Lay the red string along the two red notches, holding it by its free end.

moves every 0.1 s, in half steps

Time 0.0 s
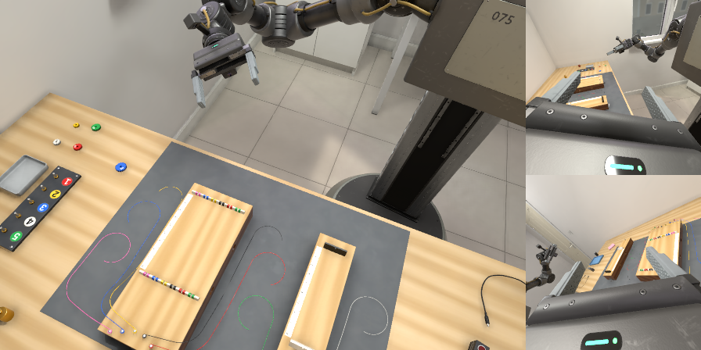C555 R486619381520507402410541485110e516645483 L613598302417507556555532577110e717629290

R500500500500500500496
R505504489504502500500
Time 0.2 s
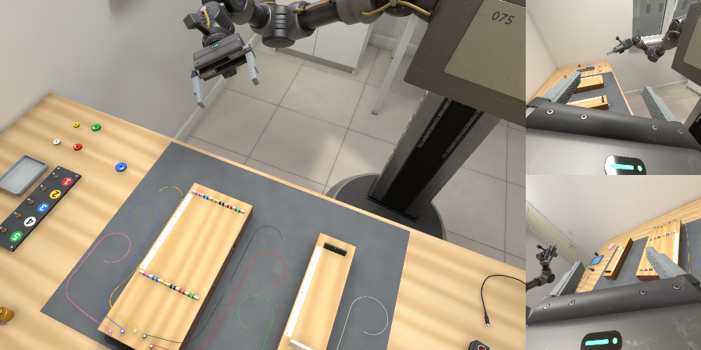C555 R486619381519507402410542485106e516645483 L613598302417507556555532577110e717629290

R514512473510506503487
R523520449521510504500
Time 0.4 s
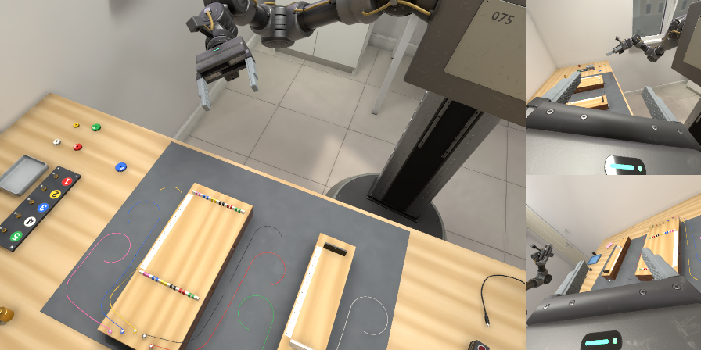C555 R488621378517512402410541489097e515645482 L613598302417507556555532577110e717629290

R533530429529516505492
R538534416533518506500
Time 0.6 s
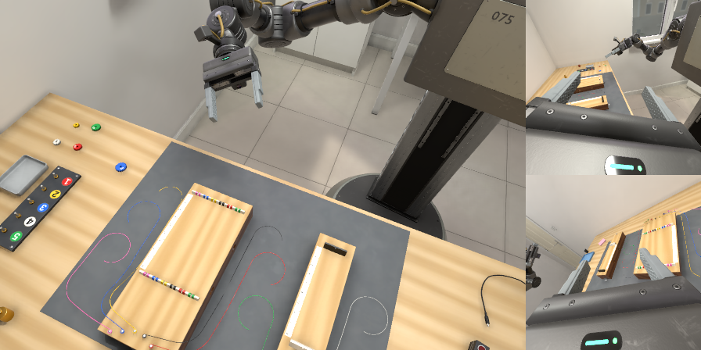C555 R491624370511523403408540499089e513644480 L613598302417507556555532577110e717629290

R541536415535520506491
R539534419535518506500
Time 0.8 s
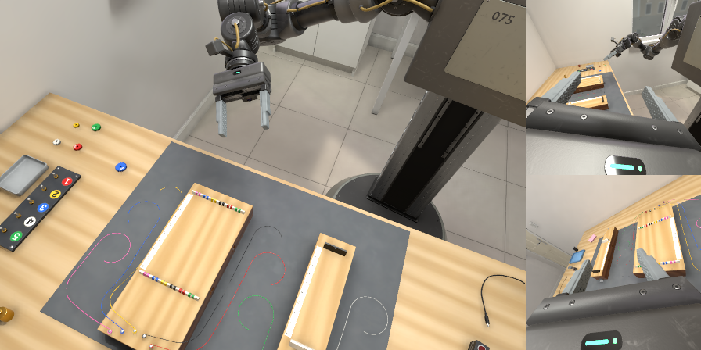C555 R494627363506532405408539507080e507640476 L613598302417507556555532577110e717629290

R537532427532518507500e431442432
R534530432530516506492e432444412
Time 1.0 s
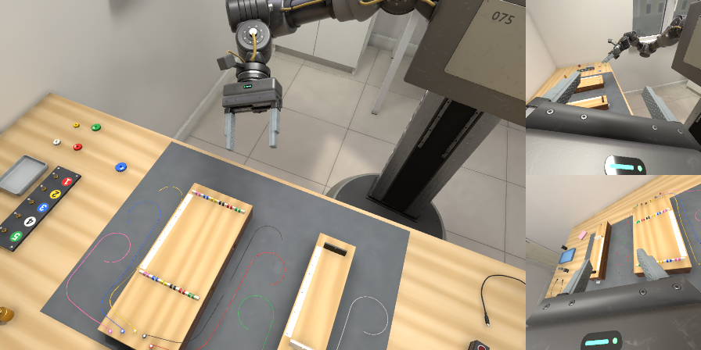C555 R499631354498545411408534519073e500634469 L613598302417507556555532577110e717629290

R532528436527516505500
R529526438527514505491
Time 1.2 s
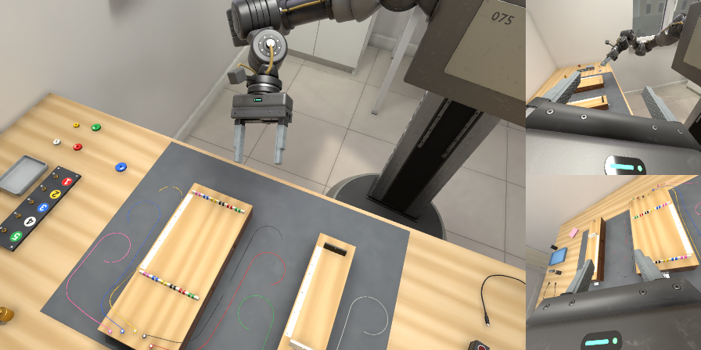C555 R502634347492553415409531527065e494629459 L613598302417507556555532577110e717629290

R527524442525514504500
R526520448522512505500e473458376
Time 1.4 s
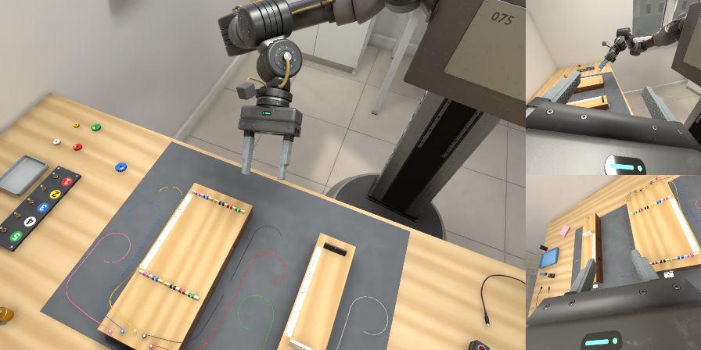C555 R505636342488560421410527534063e490626445 L613598302417507556555532577110e717629290

R526518453522510505500e473430394
R525518454522510505492e473402403
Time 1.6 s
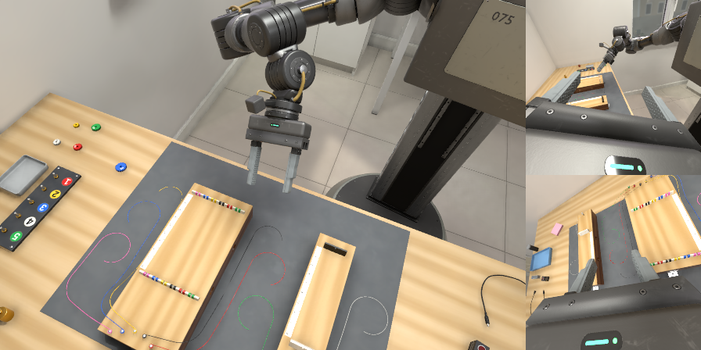C555 R507638338485564425410524538063e488620434 L613598302417507556555532577110e717629290

R525520454521510504500e480390407
R525522454521512504500e492390400
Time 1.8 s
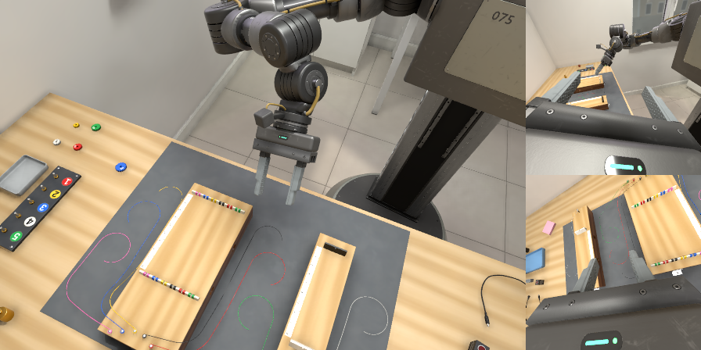C555 R510640332480570431412518544055e485609425 L613598302417507556555532577110e717629290

R524520452522512505491e507394389
R532524442529514505500e527386363
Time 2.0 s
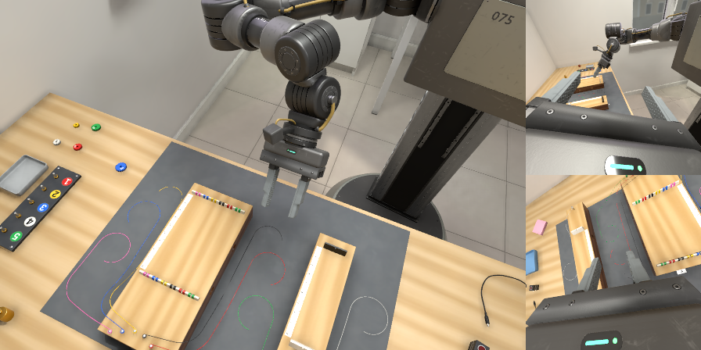C555 R512642327476575438414514549046e486599414 L613598302417507556555532577110e717629290

R535530435533516506496e552388349 Le504496502
R532524440529514505500e561412367
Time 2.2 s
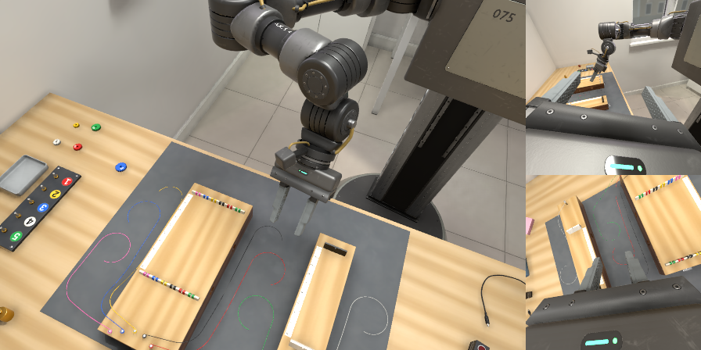C555 R516646320471581448417506555042e490587399 L613598302417507556555532577110e717628290

R525520454522512505500e557442401
R512510477513506502500e537468445
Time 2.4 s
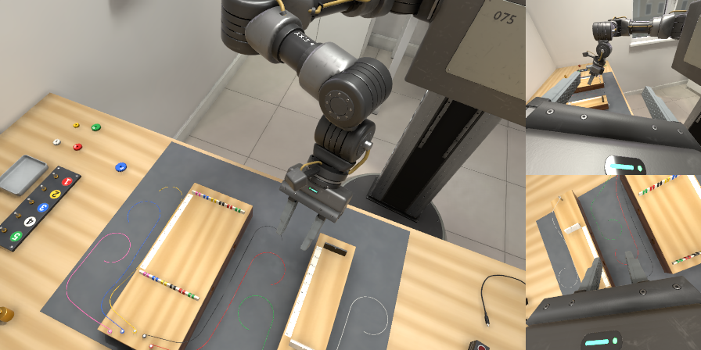C555 R518647316469583454419502558042e496581388 L614598301417507556555532577110e717628290

R503504495
hold
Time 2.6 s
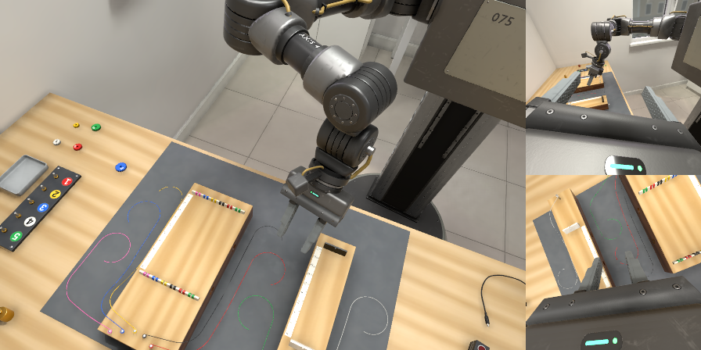C555 R518647315468584456419500559042e498579386 L613598302417507556555532577110e717629290

R502498501500500500500
hold
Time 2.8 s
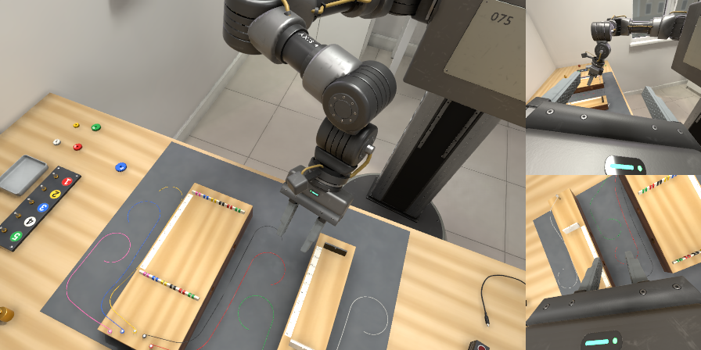C555 R518647315468584456419500559042e498579386 L613598302417507556555532577110e717629290

hold
R496524494507504495477e506494492
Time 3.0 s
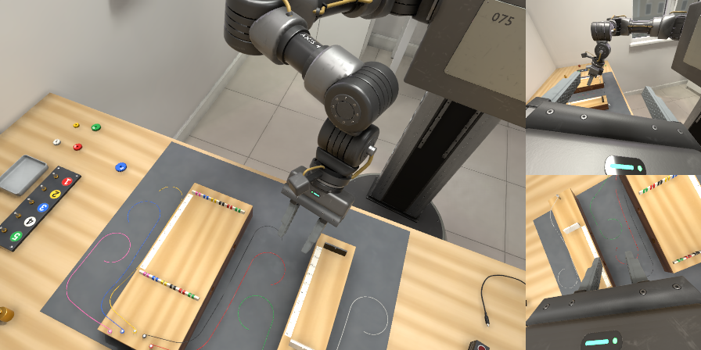C555 R518647315468584456419500559042e498579386 L613598302417507556555532577110e717629290

R491550487515508488500e513490482
R488572480521512481500e518498473
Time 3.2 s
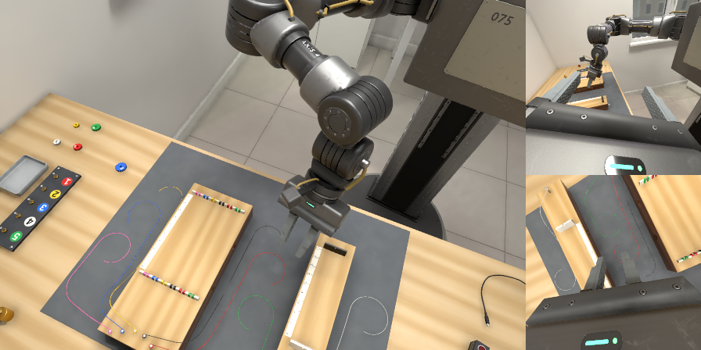C555 R518652314470587461421500561029e499578384 L613598302417507556555532577110e717629290

R487580478523512480500e524506465
R488584476524512479500e531520457
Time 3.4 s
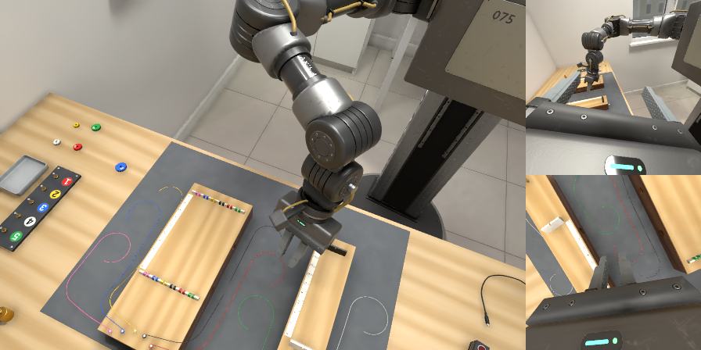C555 R516662311476593472424500565019e502579380 L613598302417507556555532577110e717628290

R488586476524514479500
R488576478523514480500
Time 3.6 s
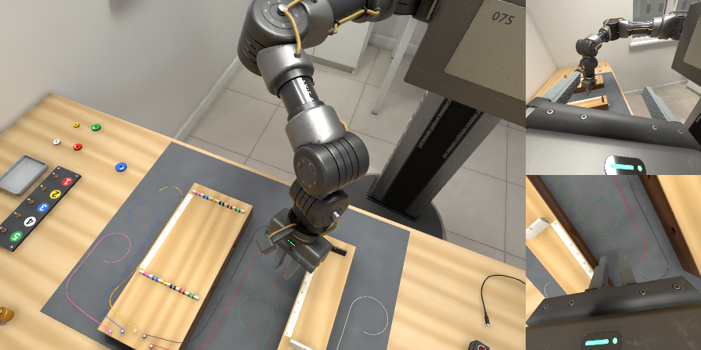C555 R515671308482597481428500569019e505582375 L613598302417507556555532577110e717629290

R489570481521512481500
R493552487513506488500
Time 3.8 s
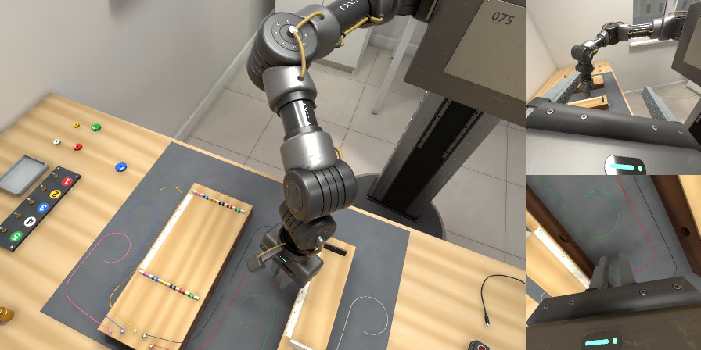C555 R514676307487598488430500571019e510587370 L613598302417507556555532577110e717628290

R496538496505502494500
R498524499
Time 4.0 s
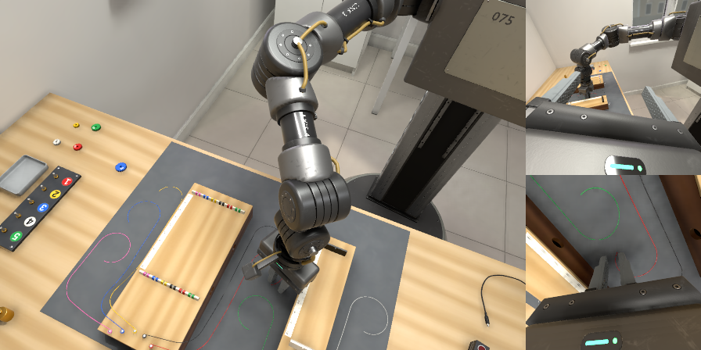C555 R513681306490599490431500572019e512590369 L613598302417507556555532577110e717628290

R498516499
R500510500500500500500
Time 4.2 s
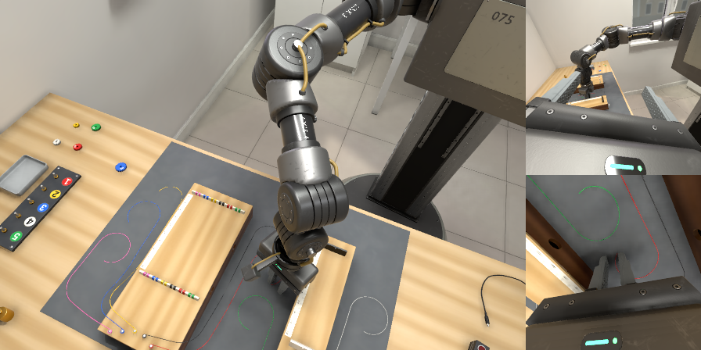C555 R513682306490599490431500572019e512591368 L613598302417507556555532577110e717628290

hold
hold
R500506500500500500481
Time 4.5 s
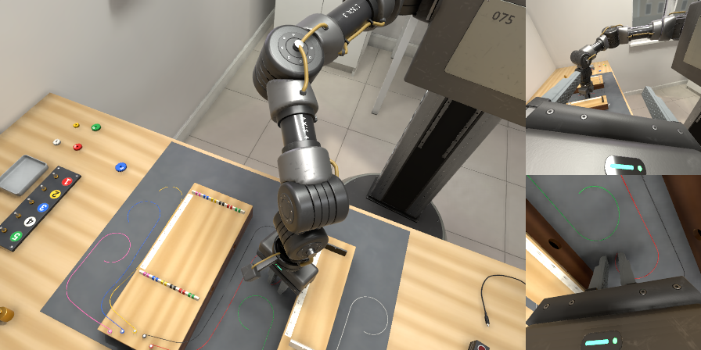C555 R513682306490599490431500572019e512591368 L613598302417507556555532577110e717628290

hold
hold
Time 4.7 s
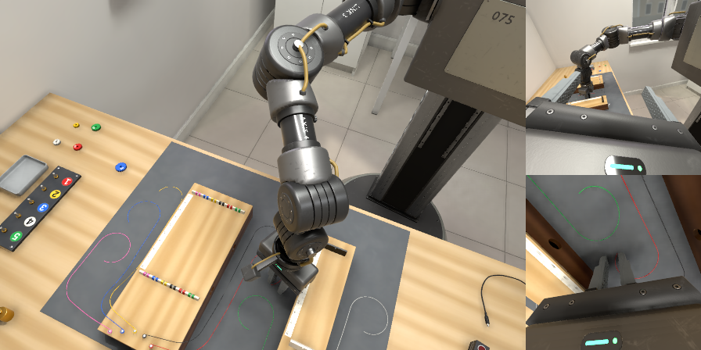C555 R513682306490599490431500572019e512591368 L613598302417507556555532577110e717628290

hold
hold
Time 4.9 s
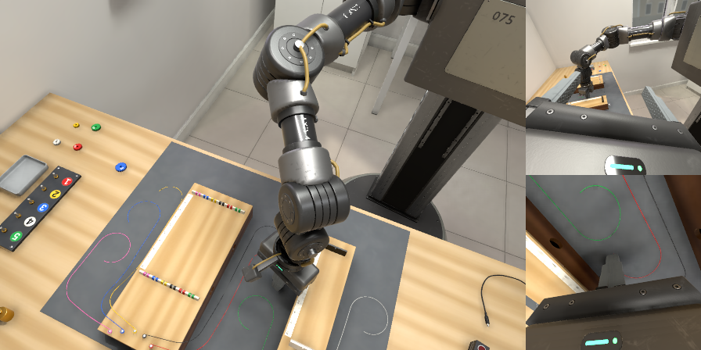C555 R514682306490599490431500572000e512591368 L614598302417507556555532577110e717628290

hold
R496504503
R496492503
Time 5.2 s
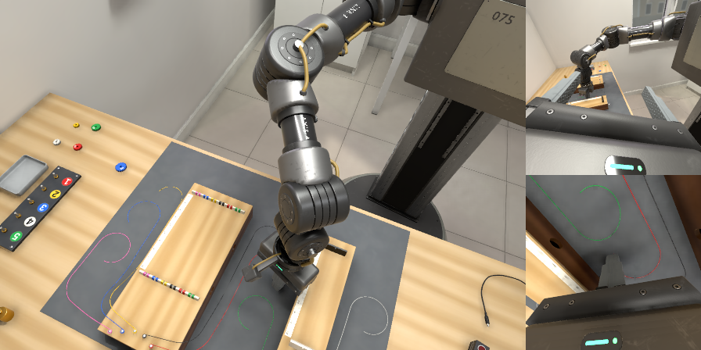C555 R514682306490599490430500572000e512591368 L613598302417507556555532577110e717628290

R496474503499500502500
R501446503495498506500
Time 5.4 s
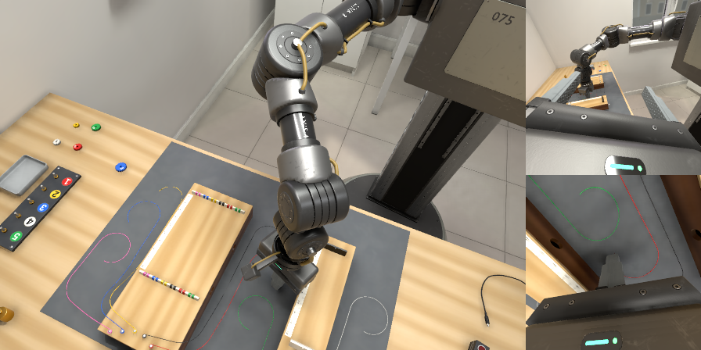C555 R513680306490599490431500572000e511590369 L613598302417507556555532577110e717629290

R504426506490496511500
R505410507484494514500
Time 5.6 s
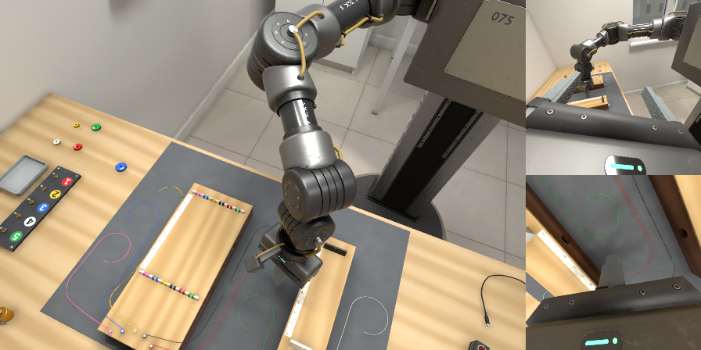C555 R513675306487598488430500571000e509585371 L613598302417507556555532577110e717628290

R504404509483492516500e476432535
R504398509483492516500e483418534
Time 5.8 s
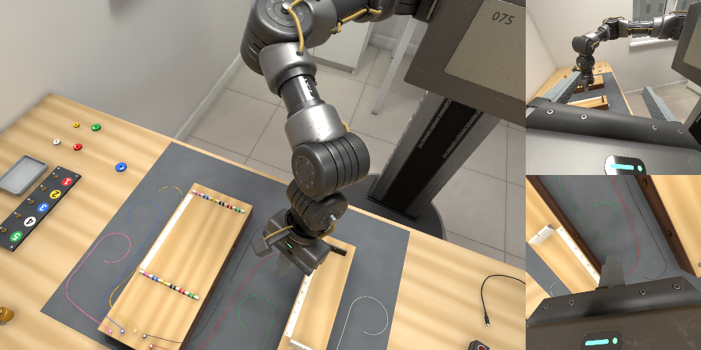C555 R514663307481596480428500569000e506579375 L613598302417507556555532577110e717629290

R504400509483492516500e492416529
R505398507483492516500e495416531
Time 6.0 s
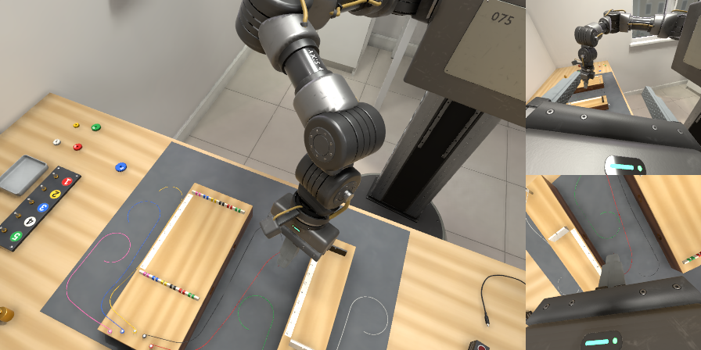C555 R514653308476593473426500567000e505570378 L613598302417507556555532577110e717628290

R504404509483492516500e503418530
R503414508486494515500e504432527
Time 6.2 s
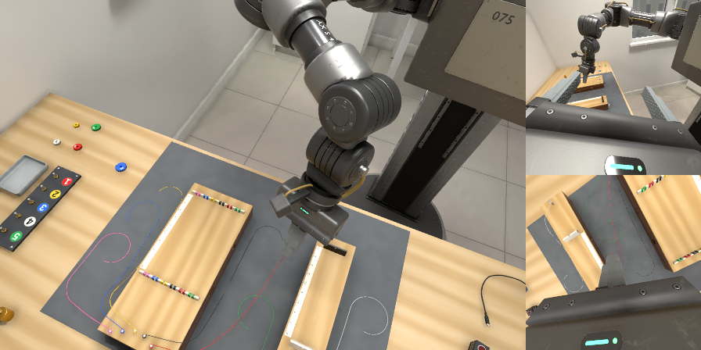C555 R515643309472590467424500565000e505562381 L613598302417507556555532577110e717628290

R504434506487496512500e503454521
R503462504
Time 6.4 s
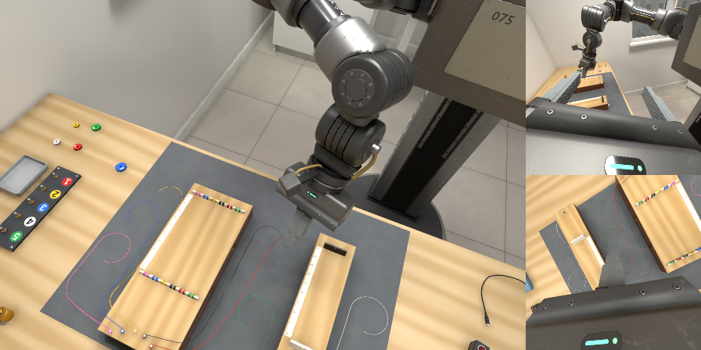C555 R515637310469588463423500564000e506557384 L613598302417507556555532577110e717628290

hold
hold
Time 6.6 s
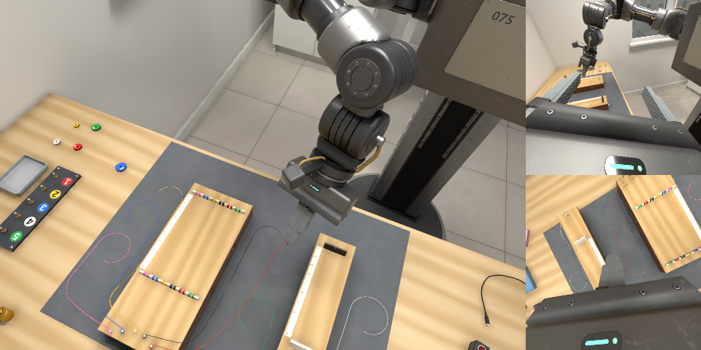C555 R515634310468586461423500564000e506555384 L613598302417507556555532577110e717628290

hold
hold
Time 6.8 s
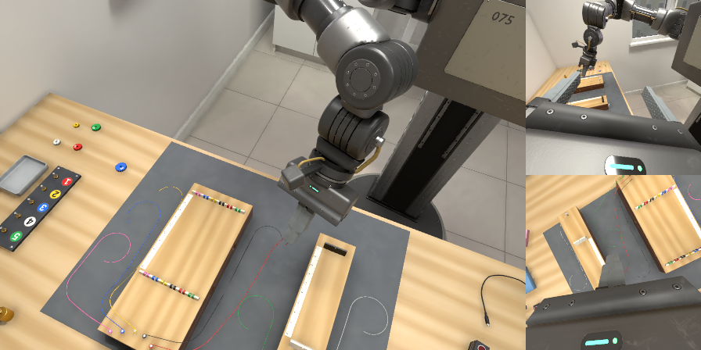C555 R515634310468587461423500564000e506556384 L613598302417507556555532577110e717628290

hold
R504476509500496500500e507468513
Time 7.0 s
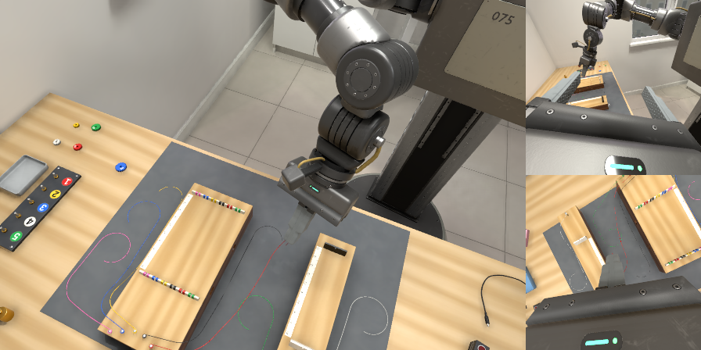C555 R515634310468587461423500564000e506556384 L613598302417507556555532577110e717628290

R506450519500494500500e506446528
R507426535500490500500e499440547
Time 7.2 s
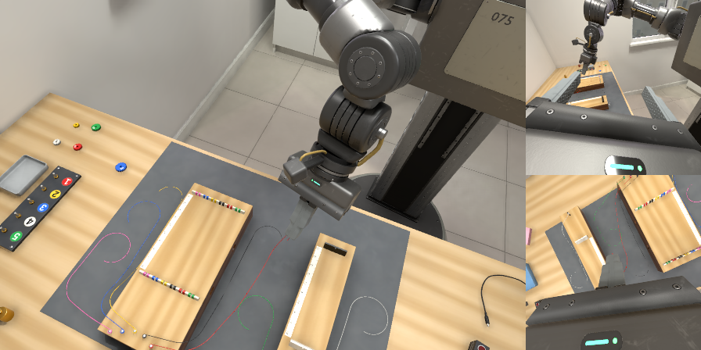C555 R516631311469587461422500562000e506550387 L613598302417507556555532577110e717628290

R507422548500488500500e492446561
R502434564500488500500e489446575
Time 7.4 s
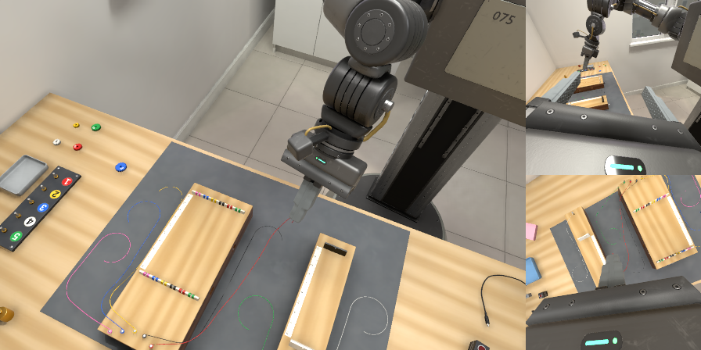C555 R517621316470586459419500558000e505545393 L613598302417507556555532577110e717628290

R495454576500488500500e483456583
R487480588501488498500e469480592
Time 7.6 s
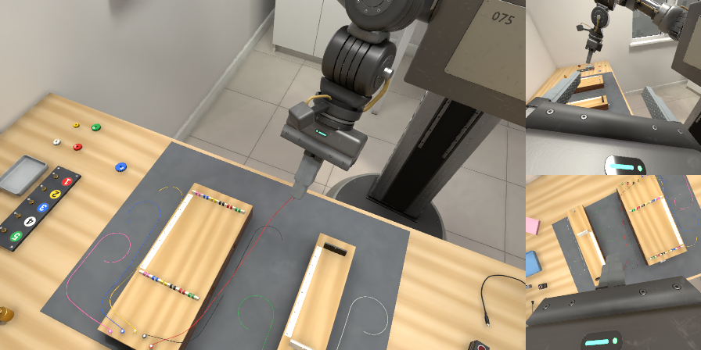C555 R517617321471586458417500556000e504540401 L613598302417507556555532577110e717628290

R481500596503486499500
R475520599503486499500
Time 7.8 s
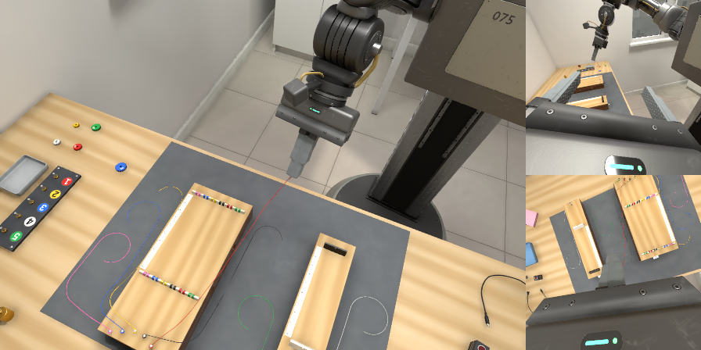C555 R515616333474586457414500551000e500540411 L613598302417507556555532577110e717628290

R468532598500488500500
R464542594500488500500
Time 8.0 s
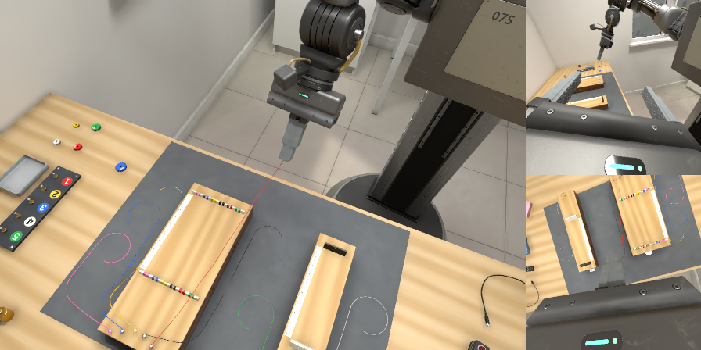C555 R512618343476586456412500547000e495544421 L613598302417507556555532577110e717628290

R461548586500488500500
R462556575503490499500
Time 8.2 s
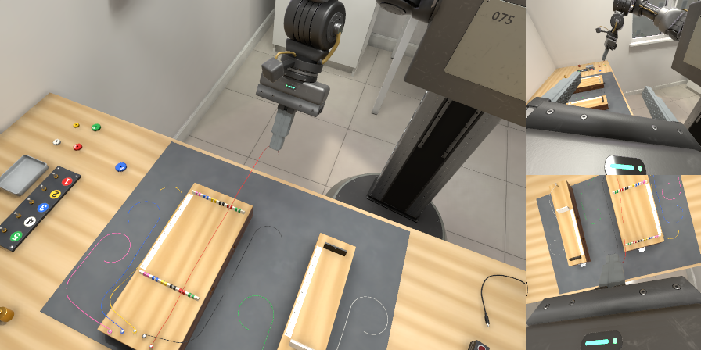C555 R508623352478586454410500543000e490550432 L613598302417507556555532577110e717628290

R465564565502492501500
R469572556500494500500
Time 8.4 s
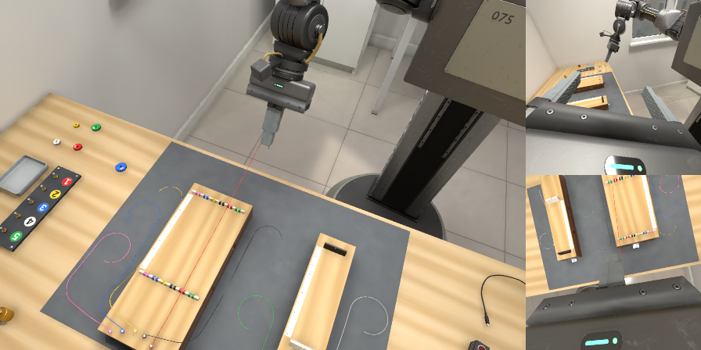C555 R504629359480587454408500540000e487558440 L613598302417507556555532577110e717628290

R474578552
R477580545
